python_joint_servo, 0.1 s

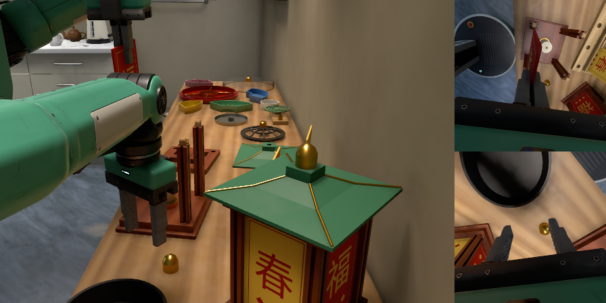R joints 89 41 -95 123 -94 85 -148, 459 -135 130, 0 1 -100, -77 64 1, 56. L joints 118 39 -87 126 119 -98 -12, 390 134 356, 2 7 -100, 98 -18 1, 3. Torso joints 597. Base. Camera 582 -688 472, 1 93 -36, 100 -1 0
right.servo_j([1.556, 0.721, -1.664, 2.146, -1.637, 1.482, -2.588])
right.gripper.move(0.056)
left.servo_j([2.062, 0.686, -1.513, 2.199, 2.069, -1.708, -0.212])
left.gripper.move(0.003)
torso.move(0.597)
base.move(0.000, 0.000, 0.000)

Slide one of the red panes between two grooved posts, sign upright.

left.servo_j([2.042, 0.690, -1.524, 2.217, 2.046, -1.693, -0.206])
left.gripper.move(0.000)
